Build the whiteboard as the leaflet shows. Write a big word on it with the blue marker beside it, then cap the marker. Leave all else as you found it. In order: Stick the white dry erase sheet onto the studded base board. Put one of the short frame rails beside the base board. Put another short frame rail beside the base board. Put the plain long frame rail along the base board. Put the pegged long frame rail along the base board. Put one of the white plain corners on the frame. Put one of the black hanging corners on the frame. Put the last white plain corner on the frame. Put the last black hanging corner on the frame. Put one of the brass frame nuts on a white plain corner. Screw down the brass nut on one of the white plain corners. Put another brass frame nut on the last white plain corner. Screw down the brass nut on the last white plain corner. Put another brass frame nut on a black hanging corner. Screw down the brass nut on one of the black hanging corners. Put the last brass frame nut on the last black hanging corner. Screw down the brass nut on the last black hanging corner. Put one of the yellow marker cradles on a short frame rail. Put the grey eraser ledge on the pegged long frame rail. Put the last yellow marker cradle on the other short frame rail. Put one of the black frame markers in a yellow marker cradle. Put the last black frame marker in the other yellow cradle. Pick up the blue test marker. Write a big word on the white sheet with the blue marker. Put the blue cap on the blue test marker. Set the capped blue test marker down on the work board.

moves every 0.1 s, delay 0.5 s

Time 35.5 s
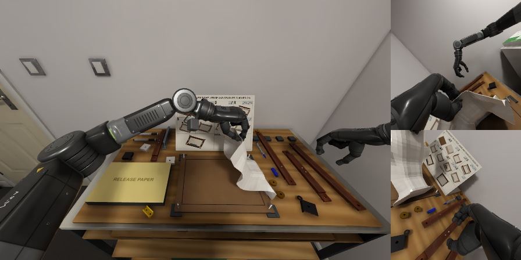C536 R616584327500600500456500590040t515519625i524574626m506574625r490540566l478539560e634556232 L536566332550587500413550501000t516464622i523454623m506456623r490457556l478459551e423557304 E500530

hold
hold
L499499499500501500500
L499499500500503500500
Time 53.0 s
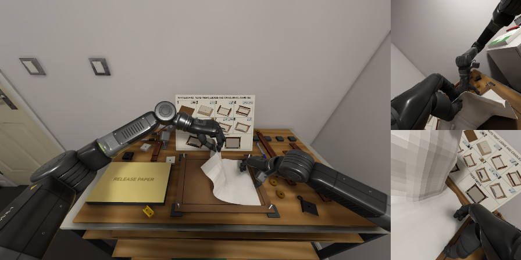C536 R556622332499600502463498593070t515504625i524589626m506590625r490540566l478539560e624579256 L518580333549587493414549512000t515465623i522454623m506456623r490457556l478459551e414571299 E500530

R497502499
R499501499 L500498499
R501500499 L502498499
R503500500 L504499499
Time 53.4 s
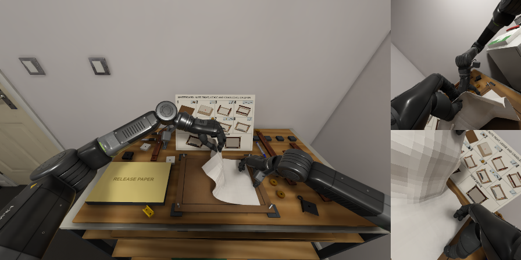C536 R554621332499600502463498593070t515504625i524589626m506590625r490540566l478539560e623580257 L519580333549587493414549512000t515465623i522455623m506456623r490457556l478459551e414570299 E500530

R504500500t499500500 L505499499
R505500500 L505499499500499499500
R506500500500499500500 L505499500
R505500501m500499500 L504499500
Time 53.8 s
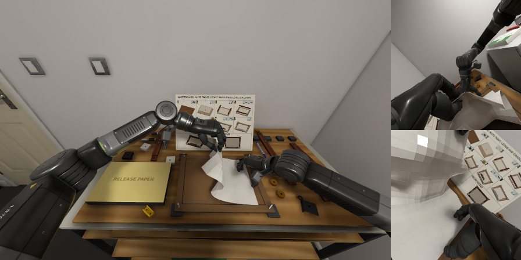C536 R553621332499600502463498593070t515504624i524589626m506590625r490540566l478539560e623580258 L519580333549587493414549513000t515465623i522455623m506456623r490457556l478459551e415569300 E500530

L502499500t502469485i496515491
R501500500t499500500
hold
hold
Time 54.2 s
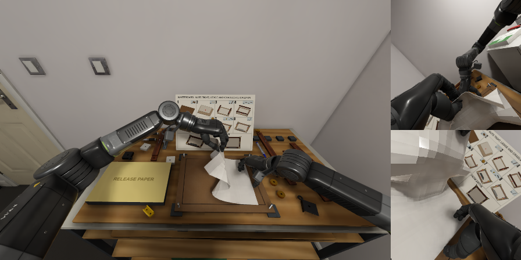C536 R554621332499600502463498593070t516504624i524589626m506590625r490540566l478539560e623580257 L521580333549587493414550512000t515465623i522455623m506456623r490457556l478459551e416570300 E500530

hold
R501500499t498500500
R502500499
R503500499
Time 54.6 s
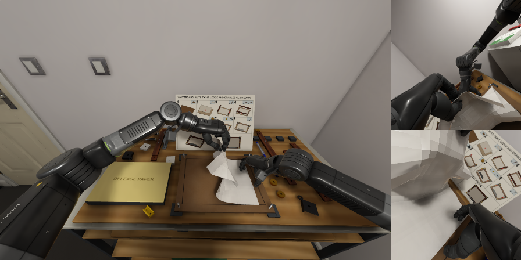C536 R556621333499600502462498593070t515504624i524589626m506589625r490540566l478539560e624579257 L523580334550587493414550512000t515465623i522454623m506456623r490457556l478459551e417570300 E500530

R504500499m501500500
R504500499
R503500499
hold
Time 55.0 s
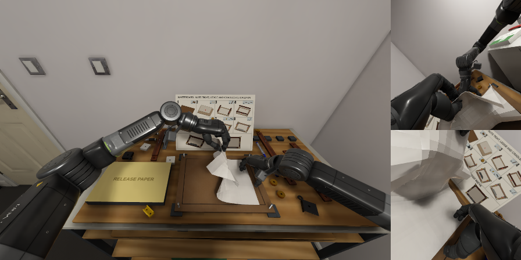C536 R556621333499600502462498593070t515504624i524589626m506589625r490540566l478539560e624579256 L523580333550587493414550512000t515465623i522454623m506456623r490457556l478459551e417570300 E500530

hold
Rm499500501
hold
hold
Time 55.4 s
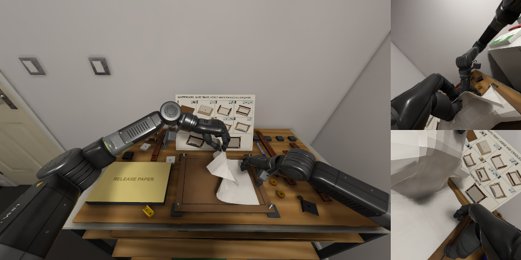C536 R557621333499600502462498593070t515504624i524589626m507589625r490540566l478539560e625578255 L523580333550587493414550512000t515465623i522454623m506456623r490457556l478459551e417570300 E500530

R500497499t501500500m499500500 L500499499
R500492499
R501485499e502491501 L500497499
R504480498500499499500 L501495499
R512478497500498499500 L503493498
R520478497500497500500t500502500i500498500m500497500 L505492498
R528478497500496500500t500508500i500492500m500492500 L507490499
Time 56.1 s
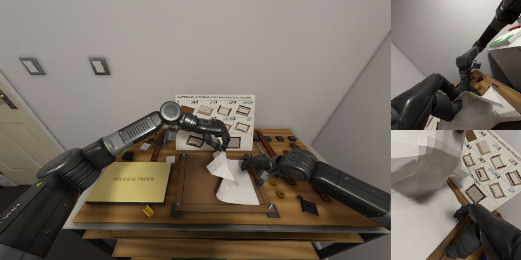C536 R558621333499600502462498593070t514504624i524589626m506589626r490540566l478539560e625578255 L523580333550587493414550512000t515465623i522454623m506457623r490457556l478459551e417570300 E500530

R534478497499494500500t500512500i500489500m500488500 L507490499
R536479496499494500500t500511500i500489500m500488500 L507490499
R537479496500494500500t500509500i500495500m500495500 L507489498
R537479496500494500500t500503500i500496500m501496500 L507488498500500500500
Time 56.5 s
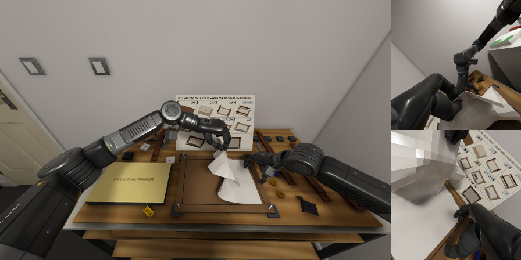C536 R562613332500600502461498592070t515504624i524589626m506589626r490540566l478539560e627573253 L524579333550587493414550512000t515465623i522454623m506457623r490457556l478459551e418569301 E500530

R536479496500494499500t500503500 L506489499
R534480496499494499500t500505499i500495499m500495499 L506490499
R530482496499495500500t500501500i500499500m500500499 L506491499
R522487497500496500500m500501500 L504493499
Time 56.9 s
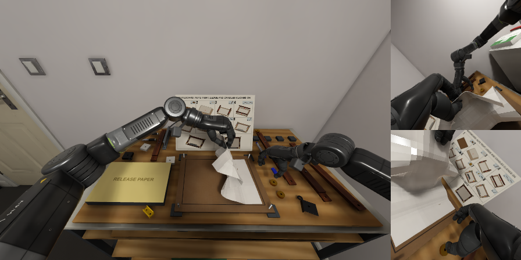C536 R574606331499600501454499589049t515514625i524579626m506578626r490540566l478539560e630567246 L527576333549587493414550512000t515465623i522454623m506457623r490457556l478459551e420567302 E500530

R515491498500497500500 L502495499t501469485i496515491
R507495498
L499498499
Li496514492
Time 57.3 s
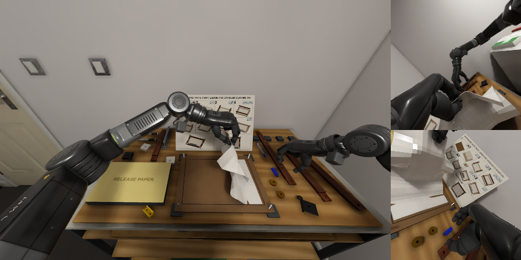C536 R591597330500600500446500584037t515521624i524573625m506573625r490540566l478539560e633561239 L530571333549587493414550512000t515465623i522454623m506457623r490457556l478459551e424564303 E500530

hold
hold
hold
hold
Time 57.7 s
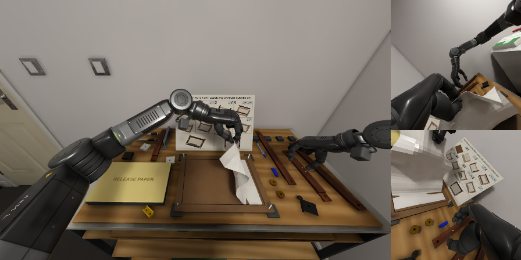C536 R596594329499600500443499582040t515520625i524574626m507575625r490540566l478539560e633560238 L531570333549587493414550512000t515465623i522454623m506457623r490457556l478459551e424563303 E500530

hold
hold
L501497499
L503496499
